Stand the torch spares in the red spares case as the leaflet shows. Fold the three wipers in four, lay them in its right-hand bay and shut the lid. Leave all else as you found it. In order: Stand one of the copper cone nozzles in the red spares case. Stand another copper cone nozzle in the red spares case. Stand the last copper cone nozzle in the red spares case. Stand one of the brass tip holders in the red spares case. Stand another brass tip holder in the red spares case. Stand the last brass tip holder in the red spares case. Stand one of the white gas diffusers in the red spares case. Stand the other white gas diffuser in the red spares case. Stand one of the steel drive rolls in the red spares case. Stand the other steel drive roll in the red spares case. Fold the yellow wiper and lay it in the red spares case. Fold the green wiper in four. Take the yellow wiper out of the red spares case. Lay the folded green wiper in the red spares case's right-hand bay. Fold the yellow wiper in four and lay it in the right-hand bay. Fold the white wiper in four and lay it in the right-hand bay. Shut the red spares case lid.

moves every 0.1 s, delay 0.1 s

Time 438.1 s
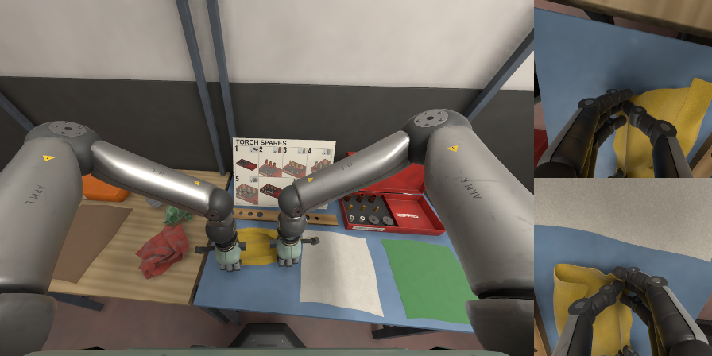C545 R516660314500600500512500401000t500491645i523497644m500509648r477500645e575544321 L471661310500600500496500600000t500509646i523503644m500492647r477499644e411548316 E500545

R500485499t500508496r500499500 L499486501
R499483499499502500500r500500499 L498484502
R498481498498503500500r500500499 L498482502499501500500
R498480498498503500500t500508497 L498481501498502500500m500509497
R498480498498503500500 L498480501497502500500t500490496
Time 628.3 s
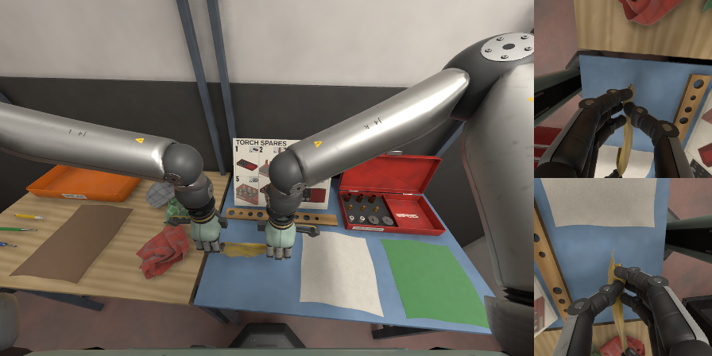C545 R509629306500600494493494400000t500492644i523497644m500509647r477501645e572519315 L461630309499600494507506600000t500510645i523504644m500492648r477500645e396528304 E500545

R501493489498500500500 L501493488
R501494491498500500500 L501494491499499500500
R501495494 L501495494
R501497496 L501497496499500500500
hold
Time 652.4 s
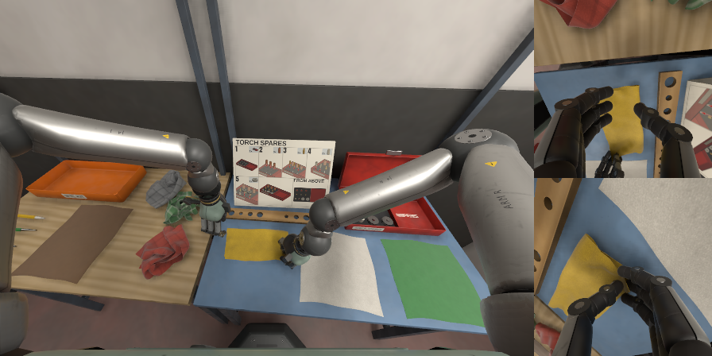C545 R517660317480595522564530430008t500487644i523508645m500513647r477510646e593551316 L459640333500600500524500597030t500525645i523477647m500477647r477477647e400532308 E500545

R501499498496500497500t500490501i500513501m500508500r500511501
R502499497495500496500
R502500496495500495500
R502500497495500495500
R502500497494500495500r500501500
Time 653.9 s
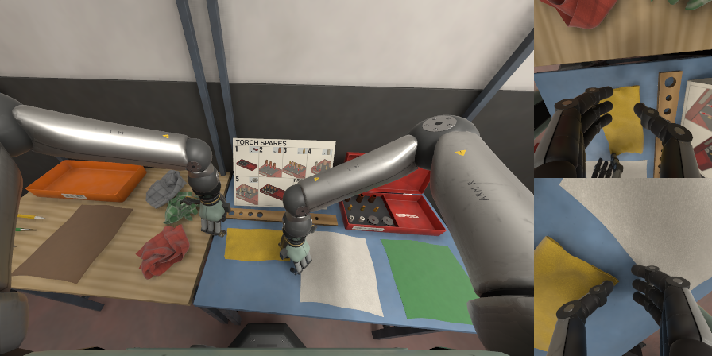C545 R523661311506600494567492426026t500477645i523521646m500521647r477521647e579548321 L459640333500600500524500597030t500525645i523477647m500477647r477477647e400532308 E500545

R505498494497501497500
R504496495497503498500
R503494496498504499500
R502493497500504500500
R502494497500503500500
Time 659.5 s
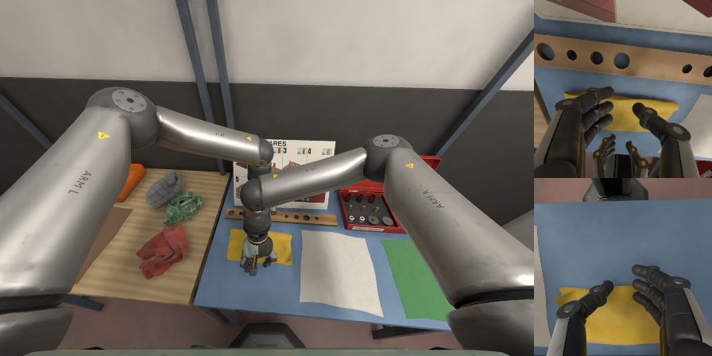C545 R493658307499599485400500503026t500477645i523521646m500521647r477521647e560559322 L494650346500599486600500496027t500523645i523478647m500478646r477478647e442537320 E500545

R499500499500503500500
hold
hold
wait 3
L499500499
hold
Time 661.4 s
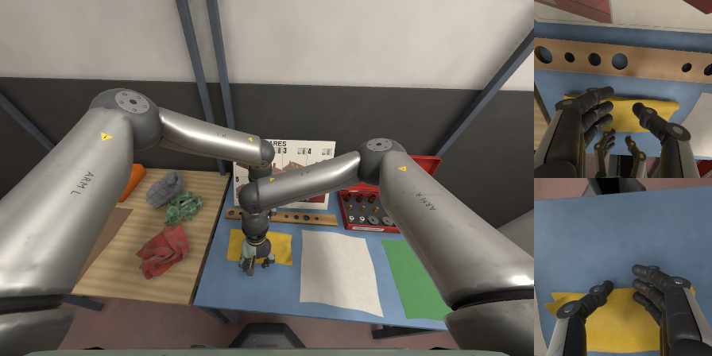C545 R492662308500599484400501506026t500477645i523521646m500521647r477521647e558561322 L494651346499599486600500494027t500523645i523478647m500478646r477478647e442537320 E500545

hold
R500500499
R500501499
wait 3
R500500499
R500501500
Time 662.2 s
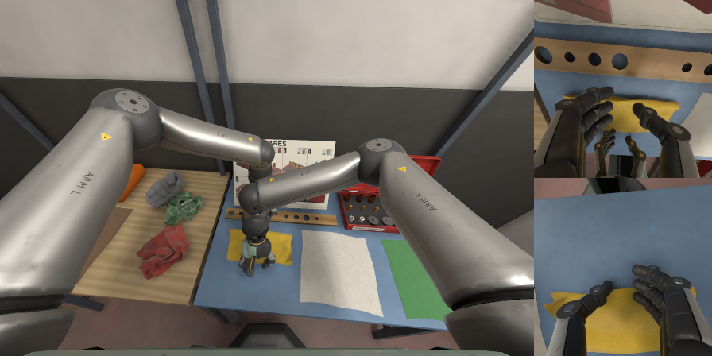C545 R492662308500599484400501506026t500477645i523521646m500521647r477521647e558561322 L494651346499599486600500494027t500523645i523478647m500478646r477478647e442537320 E500545

R501501501
R501500502r500501500
R501501504
R500501505
R500501504
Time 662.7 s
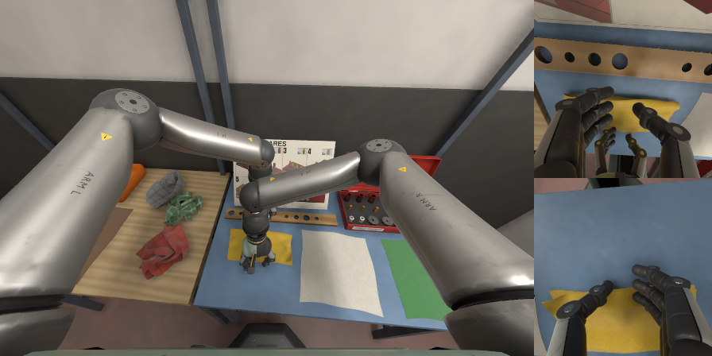C545 R492663310500599484400500506026t500477645i523521646m500521647r477520646e559561323 L494651346499599486600500494027t500523645i523478647m500478646r477478647e442537320 E500545

R501501504
R501501504r500503501
R501501505
R501501505
R501501504r500503501 L500499499
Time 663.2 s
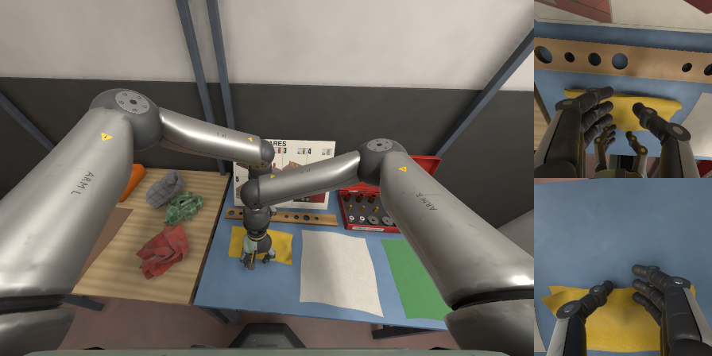C545 R492663313499599484400500506026t500477645i523521646m500521647r477520646e559561323 L494651346499599486600500494027t500523645i523478647m500478646r477478647e442537320 E500545

R500501503r500503501
R500501502
R501501501r500504501
Rr500504502
R500501500
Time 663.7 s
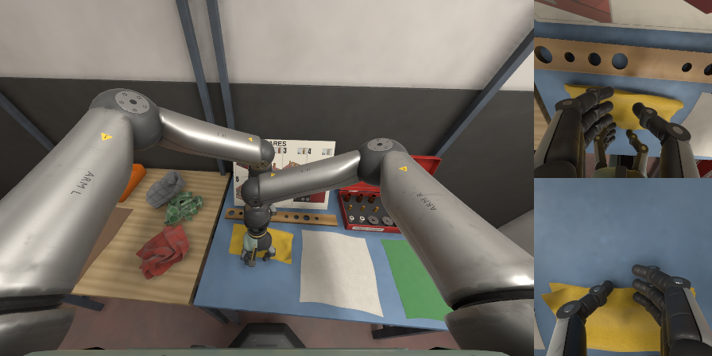C545 R492663314499599485400500506026t500477645i523521646m500521647r477521646e559561323 L494651346499599486600500494027t500523645i523478647m500478646r477478647e442537320 E500545

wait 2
Le499506501
Rr500504502 Le495512502
Le493518503
Le493521503
R500501499t500498500i500502500m500502500r500506502 L500500498t500502500i500499500m500499500r500499500e495519502
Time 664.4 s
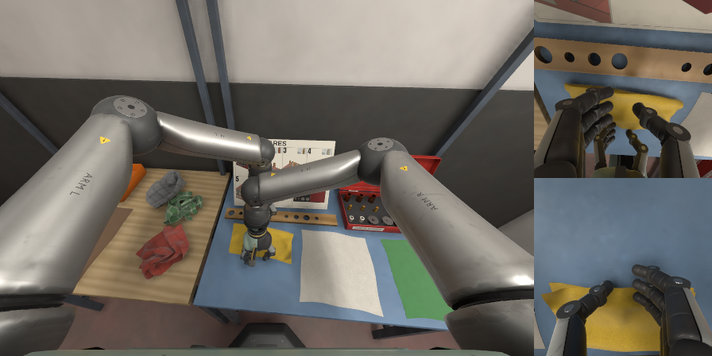C545 R492663314499599485400500506026t500477645i523521646m500521647r477521647e559561323 L494651346499599486600500494027t500523645i523478647m500478646r477478647e439544321 E500545

R500500499500501500500t500495499i500505500m500505500r500510501 L501501497501501500500e497512501
R500498498501501500500t500491500i500508500m500509500r500515501 L501503497502502500500e498506501
R500495497502501500500i500508500r500516500 L502505495503503500500r500499500e497506501
R499492496503501500500t500494500i500505500r500509500 L503507493505503500500e496508501
R499491496504501499500r500499499 L502508492505504500500e495510501
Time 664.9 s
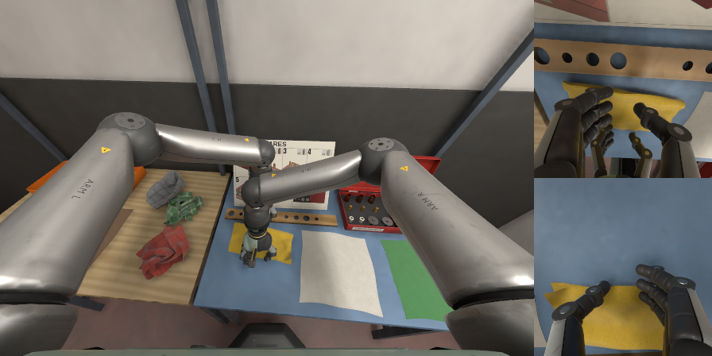C545 R492662313499599487400500507041t500470645i523529646m500529647r477535647e560560322 L494653345499599490600500490030t500525645i523477647m500477647r477477647e436548321 E500545

R500491496505501499500r500495499 L502508493505504499500e495510500
R500493495506502499500 L502509495504503499500
R499493495507502500500r500497500 L501509497503502500500
R499493494508501500500e492490501 L501510497502501500500
R500494494508501499500e490486501 L501511497502500500500
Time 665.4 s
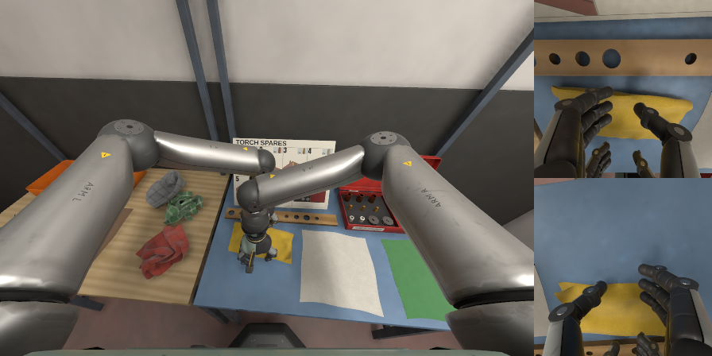C545 R492657312500600498401500510045t500468645i523530646m500530647r477531647e558556323 L495658342499600497599500485030t500525645i523477647m500477647r477477647e435552322 E500545

R499494494507501499500e489485500 L500510498
R499494494506501499500e488488499 L499508498501500499500
R500496495505501499500e490492499 L499506499501500499500
R500498497e494498499 L500505499501500500500
R500498498501500500500 L501502499
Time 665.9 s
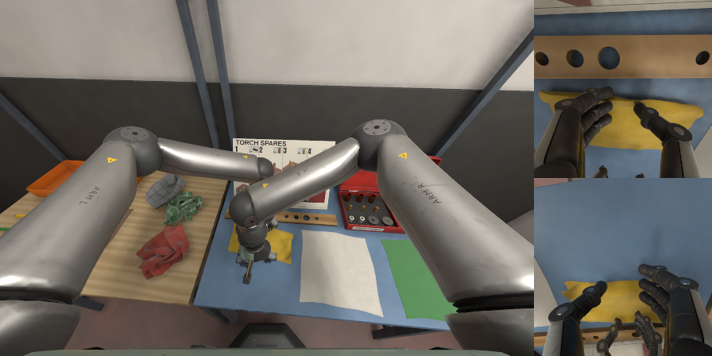C545 R492655310501600510401500512045t500468645i523530646m500530647r477531647e552550322 L495663342500600500599500485030t500525645i523477647m500477646r477477647e435555322 E500545

hold
hold
hold
hold
L500500499
L500502499
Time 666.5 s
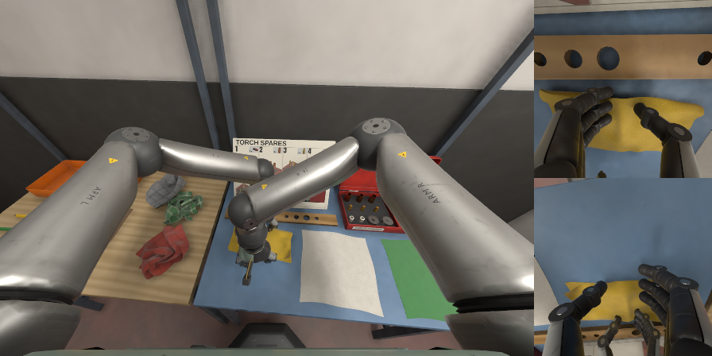C545 R492654309501599510401500512045t500468645i523530646m500530647r477531647e552550322 L495663342500600500599500485030t500525645i523477647m500477646r477477647e435555322 E500545

L500502499
L500502499
L500502499
hold
hold
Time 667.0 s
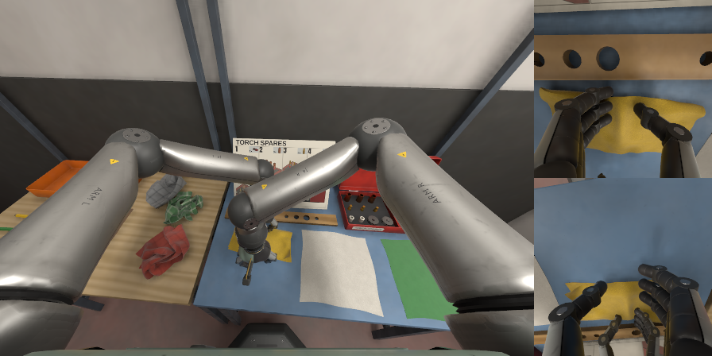C545 R492654310501599510401500512045t500468645i523530646m500530647r477531647e552550323 L495664342500600500599500485030t500525644i523477647m500477646r477477646e435555322 E500545

Lt500499500i500502500m500501500r500502500
L500502499t500496500i500505500m500504500r500505500
hold
Li500505500m500504500r500505500
Lt500496500i500505500m500504500r500505500
Li500505500m500504500
Lt500497500i500505500m500504500r500504500
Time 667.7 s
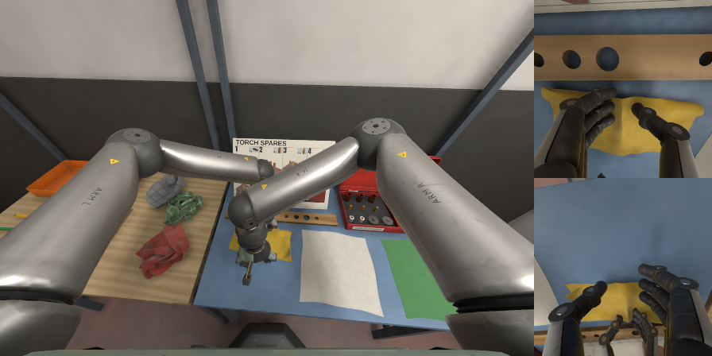C545 R492654310501599510401500512045t500468645i523530646m500530647r477531647e552550322 L495664342500600500599500485021t500520644i523484647m500482646r477483646e435555322 E500545

Lt500497501i500505500m500504501r500504501
Lt500497501i500505500m500504501r500504501
Lt500497501i500505500m500504500r500505500
Lt500496500i500505500m500505500r500506500
Lt500495500i500505500m500505500r500506500
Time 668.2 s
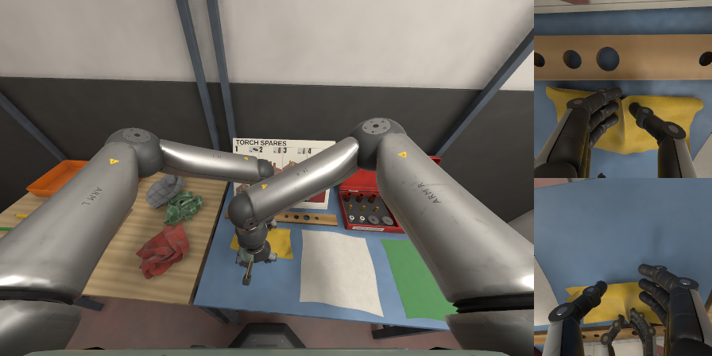C545 R492654310501599510401500512045t500468645i523530646m500530647r477531647e552550323 L495664342500600500599500485012t500517645i523491647m500487647r477489647e435555322 E500545

Lt500495500i500505500m500505500r500505500
Lt500496500i500506500m500505500r500505500
Lt500495500i500506500m500505500r500505500
L500502498t500495500m500505500r500506500
Lt500500499m500506500
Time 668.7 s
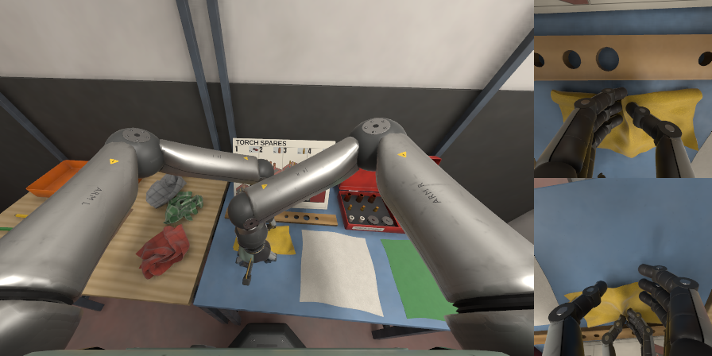C545 R492654310501599510401500512045t500468645i523530646m500530647r477531647e552550323 L495664342500600500599500485003t500513645i523498647m500492647r477495647e435555322 E500545

L499502499t500500499m500504499
Lt500493497i500503498m500505498r500503498
Lt500488495i500505497m500506497r500504497
Lt500484494i500507497m500507497r500506497
Li500505498
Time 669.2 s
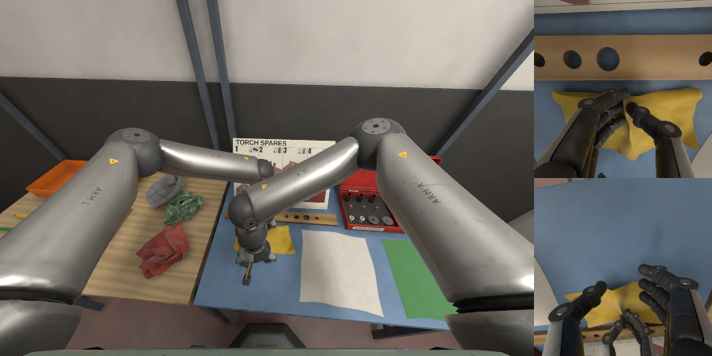C545 R492654310501599510401500512045t500468645i523530646m500530647r477531647e552550322 L495664342500600500599500485001t500512645i523503645m500494647r477501645e435555322 E500545

hold
hold
hold
Lr500502499
hold
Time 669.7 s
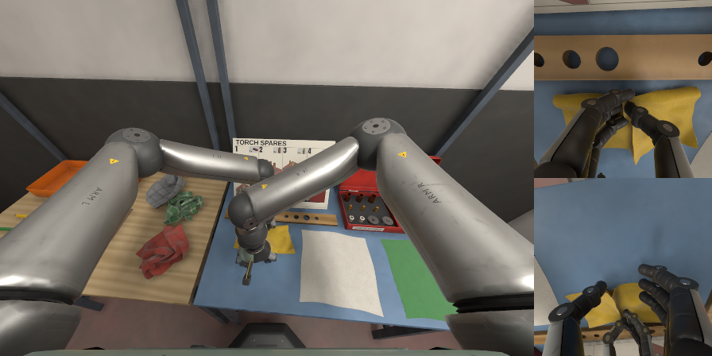C545 R492654310501599510401500512045t500468645i523530646m500530647r477531647e552550322 L495664342500600500599500485000t500511645i523507644m500493647r477503645e435555322 E500545

hold
hold
L499503499
hold
L499502498
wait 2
R501499499501499500500 L499500499499500500500r500501499
R503498500 L499498499498500501500t500488495
R505497500501498500500 L500495499496500501500i500499500
R507496500502496500500 L501492499495500501500t500489495
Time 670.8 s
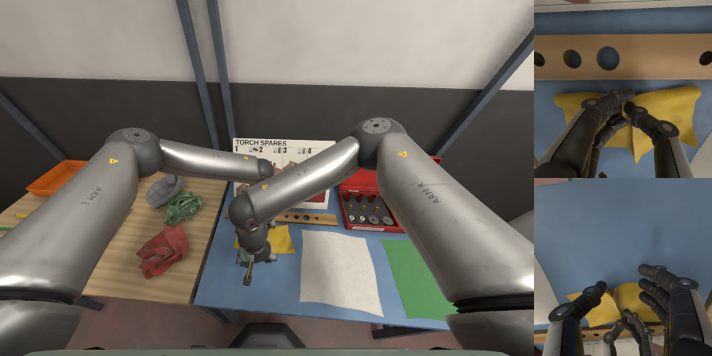C545 R493654310501599511401500511045t500468645i523530646m500530647r477531647e553549322 L495663342499600498599500485000t500510645i523507644m500492648r477503644e436555322 E500545

R507496499502496500500 L500491500494500501500
R507496499502497500500 L500490499494500501500
R507496500502497499500 L500490499495500501500
R507497500502496499500 L500491499495500501500
R505497500 L500493500495499501500t500490495
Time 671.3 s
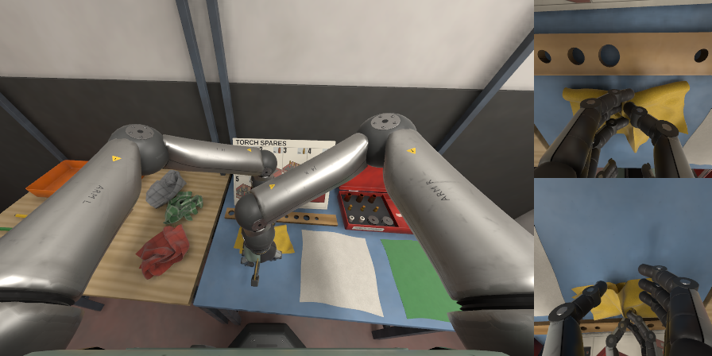C545 R496652310501599515400500504045t500468645i523530646m500530647r477531647e555547322 L495658342498599487599500485000t500509645i523506644m500492648r477503644e439553322 E500545

R504498500501498500500 L500494499
L500496499499500500500
R501499498
hold
hold
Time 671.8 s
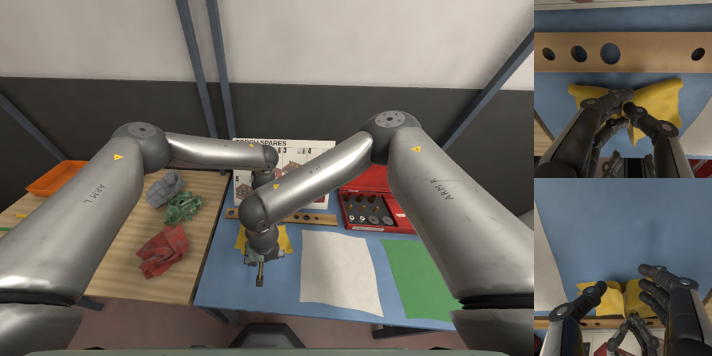C545 R498652310501599516400500501045t500468645i523530646m500530647r477531647e556547322 L495656342498599483599500485000t500509645i523506644m500492648r477503644e440552322 E500545

Rt500502500i500498500m500498500r500498500
R500501500t500505500i500495500m500495500r500495500 L501500499499500500500
R500502500499501501500r500495500
R501503500499501502500t500505500i500495500m500495500r500495500 L500499499499500501500
R501504501499501502500t500501500i500499500m500499500r500499500 L500499499499500501500
R501505501498501502500t500505499i500498500m500498500r500498500 L500499499498500500500
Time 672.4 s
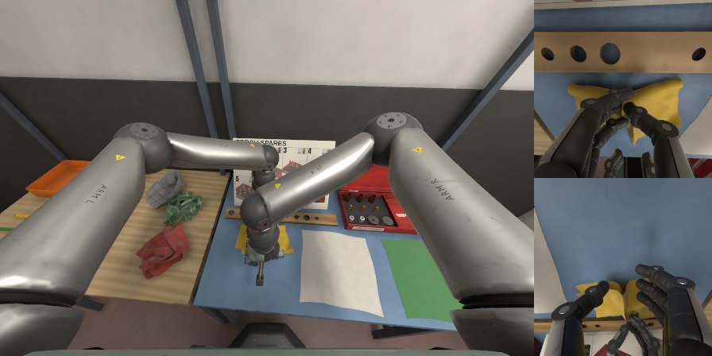C545 R498653311499599515400499502035t500472645i523525646m500525647r477526647e559548322 L495657342497598482599500485000t500509645i523506644m500492648r477503644e441553322 E500545

R501505502498501502500t500501500 L499499499498500500500
R501504502499501502500t500502500i500499500
R500504501499501502500r500499500 L500499499499500501500
R500505501498500502500t500503500i500499500m500499500r500498500 L500499499498500501500
R501505501498500502500t500507498i500497499m500497499r500496499 L501500499498500500500
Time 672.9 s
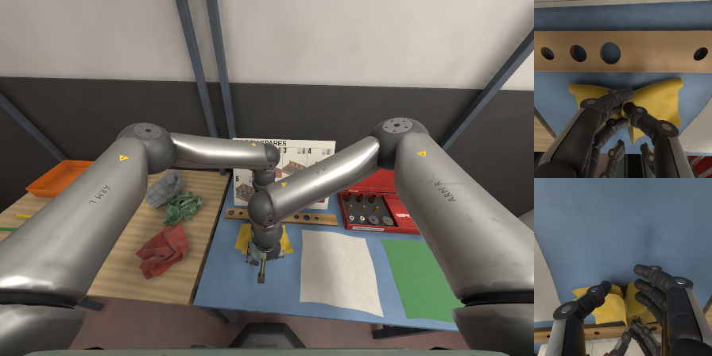C545 R498656312496599511400495504031t500475645i523524646m500524647r477524647e563551323 L495656342496598478599501485000t500509645i523506644m500492648r477503644e443553322 E500545

R501504501499501502500t500502500i500499500m500499500r500499500 L501500499498500500500
R501504501499501502500t500499500
R500505501498501502500t500497501 L500499499499500500500e506497500
R500504502498501502500 L500499498498500500500e507496501
R501503503499501502500 L500498499498500500500e507498500
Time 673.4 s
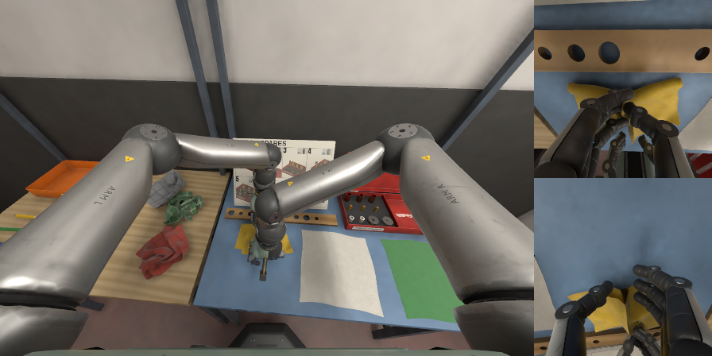C545 R498659313492599508400492505029t500476645i523523646m500523646r477522646e567554322 L495657342496597475599500485000t500509645i523506644m500492648r477504644e445552322 E500545

R501503503499501502500 L500499499498500500500e507499500
R500503503 L500500499498500501500e509499500
R500503503499500501500
R501501504 L500498499499500500500
R500499505e501496500 L499498500498500500500
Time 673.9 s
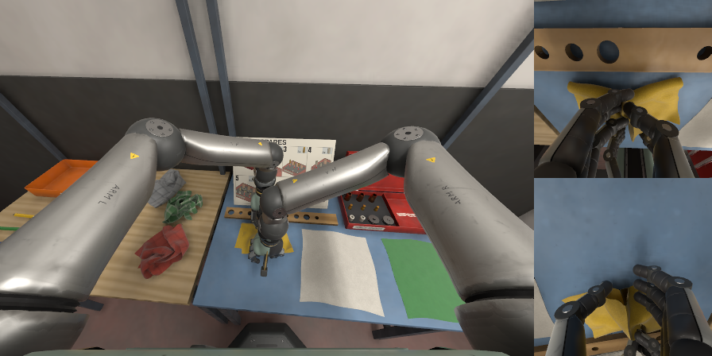C545 R498659315490599506401489506029t500476645i523523646m500523646r477523647e570554322 L495655342495596472599501485000t500509645i523506644m500492648r477504644e447550321 E500545

R500500504
R500500505 L500500498498500500500
R501501504
R500500505 L500498499498500500500
R500500505
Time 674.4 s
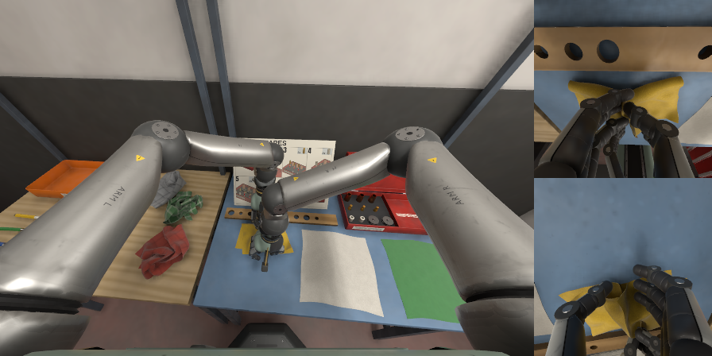C545 R499661319489599506401489506029t500476645i523523646m500523646r477523647e570554322 L495656342495595469599500485000t500509645i523506644m500492648r477504644e450551321 E500545

R500499504 L500499499499500501500
R501499504 L500500499498500501500
R501499505
R500500504 L499499499499500500500
R499500503 L499499499499500500500
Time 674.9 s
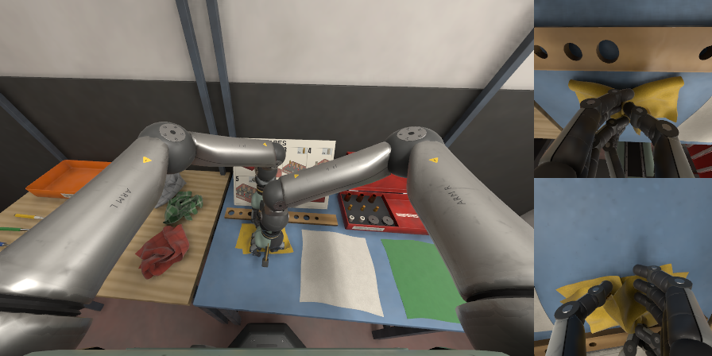C545 R499661322489599506401489506029t500476645i523523646m500523646r477523647e571554322 L495656342494594466599500485000t500509645i523506644m500492648r477504644e452552321 E500545

L499499498499500500500
R500499500
hold
L500500499
hold
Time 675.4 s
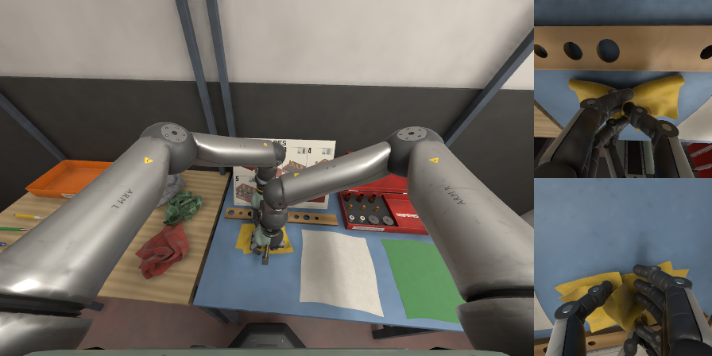C545 R499661323489599506401489506029t500476645i523523646m500523646r477523647e571554322 L495656342494593464599500485000t500509644i523506644m500492648r477504644e453552321 E500545

hold
hold
R500502498500500499500
R501505498
hold
hold
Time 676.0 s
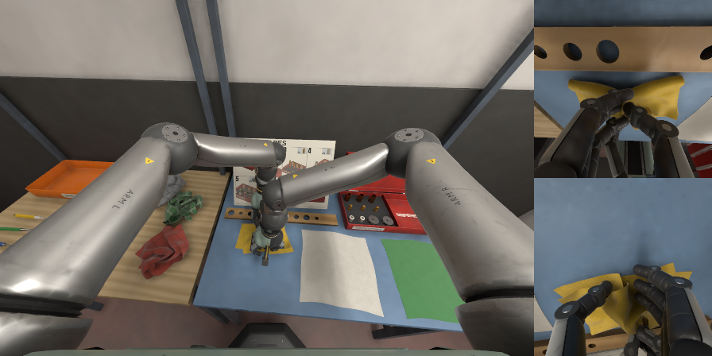C545 R499662322490599506401490506029t500476645i523523646m500523646r477523647e570555322 L495656342494593464599500485000t500509644i523506644m500492648r477504644e453552321 E500545

hold
hold
R499500499
R499501499
hold
R500501499
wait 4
R498501499
R497501499t500499500
